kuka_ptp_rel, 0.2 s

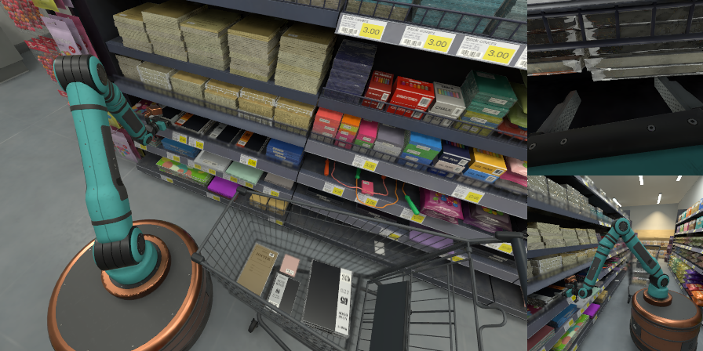R joints -42 37 119 -142 67 156, 772 471 592, 99 13 -6, -13 98 -16, 110. Base. Camera -10 -597 1497, 57 29 -76, 50 -87 4

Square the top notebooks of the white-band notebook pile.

PTP_REL {A1 -0.48, A2 -0.35, A3 0.91, A4 0.36, A5 0.56, A6 0.21}
GRIP(110.0)
